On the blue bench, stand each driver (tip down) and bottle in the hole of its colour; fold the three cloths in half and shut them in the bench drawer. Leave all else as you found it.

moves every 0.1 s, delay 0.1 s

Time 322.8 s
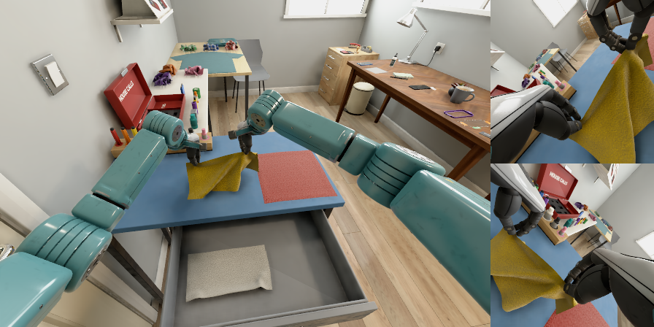C542 R497603378500600500470500595000t516544622i521556624m504556623e560560307 L454611374500600500495500400000t516458623i522445625m504445624e426578284 E492542

R501478497 L500479497
R501483497 L500479497
R501489498 L501479497t501484494
L500479497
L500481497
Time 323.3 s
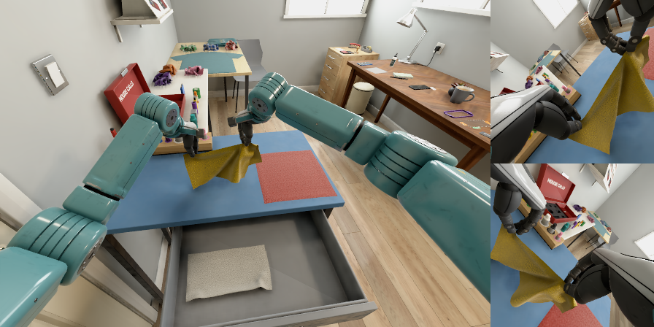C542 R497595377500600500470500595000t516544622i521556624m504556623e561557308 L454601372500600500495500400000t516458623i522444625m505445624e425576285 E492542

L500485497m500503499
L501489498i498514495
hold
Lt501484493
Lt501483493i499514494m500503498
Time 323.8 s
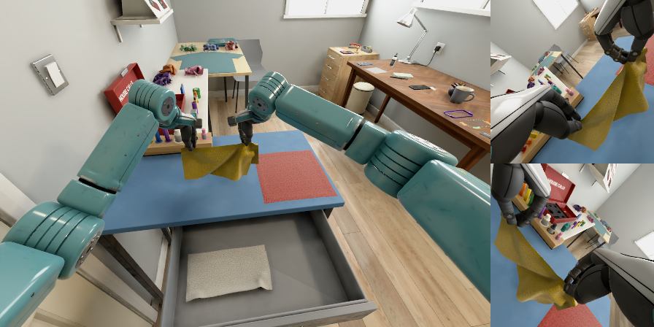C542 R497595377500600500470500595000t516544622i521556624m504556623e561557308 L455595371500600500495500400000t516458624i521445626m504446624e425574286 E492542

hold
hold
Lm500503499
hold
hold
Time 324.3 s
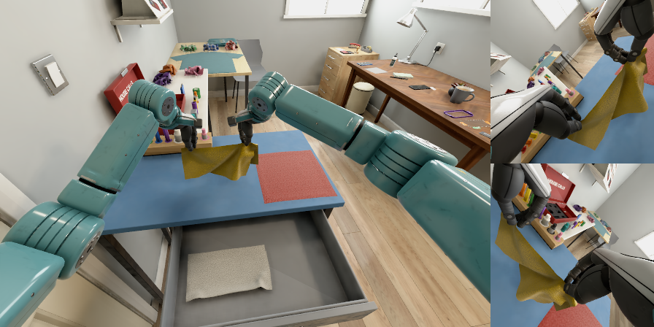C542 R497595377500600500470500595000t516544622i521556624m504556623e561557308 L455595371500600500495500400000t516458623i522445626m504446624e425574286 E492542

hold
hold
hold
hold
hold
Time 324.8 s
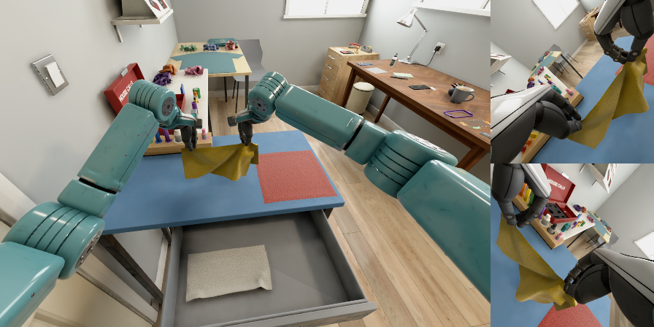C542 R497595377500600500470500595000t516544622i521556624m504556623e561557308 L455595371500600500495500400000t516458623i522445626m504446624e425574286 E492542

hold
hold
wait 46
R500498497 L500499497
R502492483 L502493483
R505486468 L504486468e482509492
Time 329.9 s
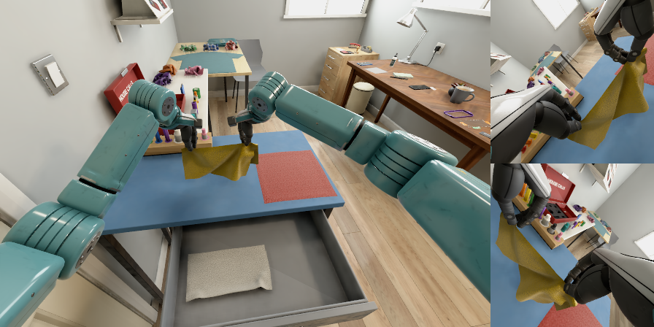C542 R497595376500600500470500595000t516544622i521556624m504556623e561557308 L455595371500600500495500400000t515458623i522445625m504446624e425574286 E492542

R506485460 L505484460e473505491
R505488466 L504487466e474498494
R499494504 L499494504e493485506
R495498537 L495498536
R499500512 L499500511
